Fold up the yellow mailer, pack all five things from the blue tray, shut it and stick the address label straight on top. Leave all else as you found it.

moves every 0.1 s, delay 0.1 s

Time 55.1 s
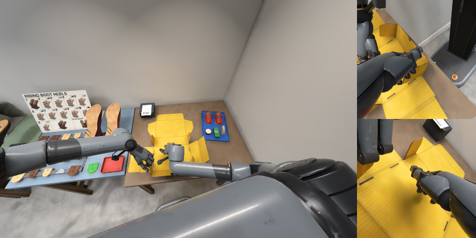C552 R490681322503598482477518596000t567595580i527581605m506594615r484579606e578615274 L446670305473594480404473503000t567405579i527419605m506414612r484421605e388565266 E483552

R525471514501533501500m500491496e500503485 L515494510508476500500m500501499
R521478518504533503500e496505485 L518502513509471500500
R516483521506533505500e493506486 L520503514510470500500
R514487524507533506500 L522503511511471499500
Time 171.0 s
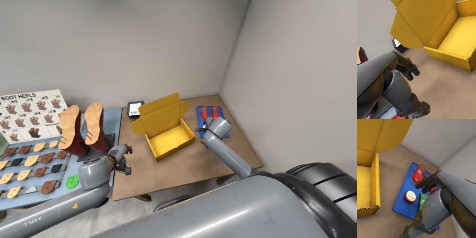C552 R542647348498600503519497598096t517490623i529601625m506604625r482604622e590613247 L438643301500600500509500400062t517492623i527414624m506414625r484413621e375570219 E483552

R525505546508532505500i500496500m500488500r501490499
R524504545508532505500t500504500i500498500m500495500r500496500e472511528
R524504546508532505500t500502500i500501500m500500499r500496500e473508533
R524504546508531505500t500505501i500496500m500500499e472505537
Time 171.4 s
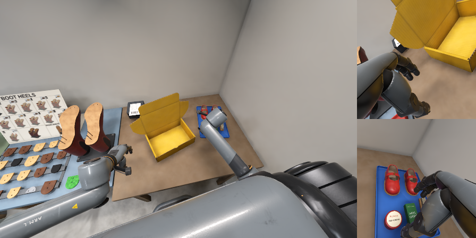C552 R554649371493598517567491574076t517500624i528592625m506593625r483593621e575620261 L438643301500600500509500400062t517492623i527414624m506414625r484413621e375570218 E483552

R524505546508531505500t500503500i500499500m500498500r500499500e473501540
R524505546508532505500t500503500m500498501r500499500e474496544
R523504546508532505500t500507500i500498500m500497500
R523504546508532505500t500501500i500500499m500499500
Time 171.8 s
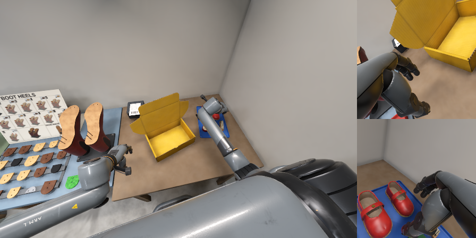C552 R564651391496595530594493534069t517505624i527590625m506591625r483591621e563618280 L438643301500600500509500400062t517492623i527414624m506414625r484413621e375570218 E483552

R522504543508529505500t500499500
R513502527505518503500t500497500i500501500
R505499509
R501498500501501500500
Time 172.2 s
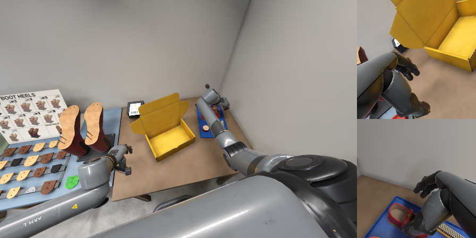C552 R570653403501593537600496507070t517504624i528590625m506590624r484590621e557612293 L438643301500600500509500400062t517492623i527414624m506414625r484413621e375570218 E483552

hold
R500502500
R500513501500502500500
R500525501500503500500
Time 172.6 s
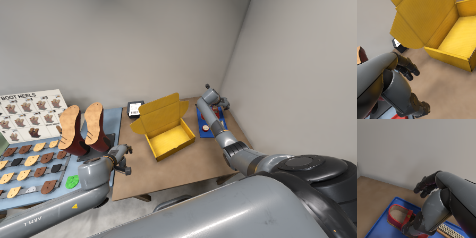C552 R570653403501593537600496506070t517504624i527590625m506590624r484590621e557612294 L438643301500600500509500400062t517492623i527414624m506414625r484413621e375570218 E483552

R500529501500502500500
R501528500
R500523500
R500517499
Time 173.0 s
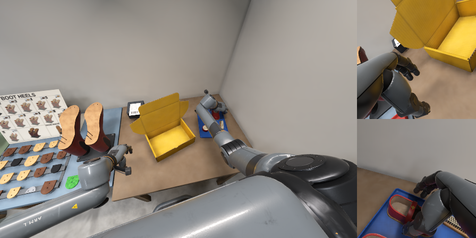C552 R571666403502593537600496503070t517504624i527590625m506590624r484590621e555611296 L438643301500600500509500400062t517492623i527414624m506414625r484413621e375570218 E483552

R500511500
R500508500
hold
hold
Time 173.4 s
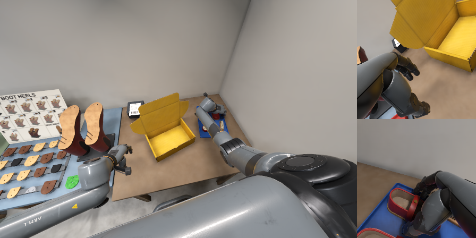C552 R571670403502593537600496503070t517504624i527590625m506590624r484590621e554610296 L438643301500600500509500400062t517492623i527414624m506414625r484413621e375570218 E483552

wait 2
Rt500503500i500495500m500495500r500495500
hold
Rt500503500i500495500m500495500r500496500
Rt500503500i500495500m500495500r500495500
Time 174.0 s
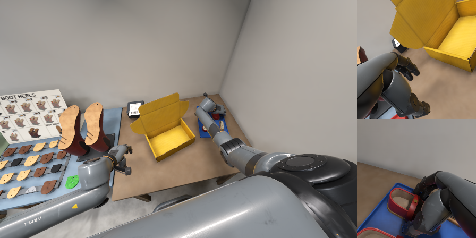C552 R571670403502593537600496504063t517506624i527586625m506586624r484586621e554610296 L438643301500600500509500400062t517492623i527414624m506414625r484413621e375570218 E483552

Rt500503500i500495500m500495500r500495500
Rt500503500i500495500m500495500r500495500
Rt500503500i500495500m500495500r500495500
Rt500504500i500495500m500495500r500495500
